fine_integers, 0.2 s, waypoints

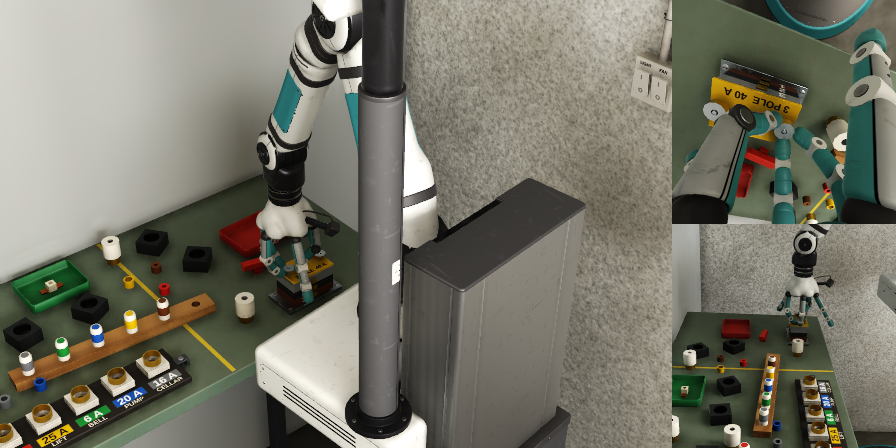R 420 -84 83, 0 0 -100, 65 76 0, 19, tips 0 -17 146, 97 -31 142, 10 14 147, -11 13 147, -99 -32 141. Base. Camera -748 928 1250, 59 -57 -57, -70 -71 -1
42037,-8395,8282,-10918,-29426,28,1859,0,-1677,14649,9729,-3146,14180,1038,1436,14730,-1137,1317,14714,-9906,-3249,14056,0,0,0

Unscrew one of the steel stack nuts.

42071,-8421,9407,-10921,-29427,36,2074,0,-1877,14549,9725,-3132,14221,1138,1636,14630,-1237,1517,14614,-9925,-3266,14048,-1,-5,0
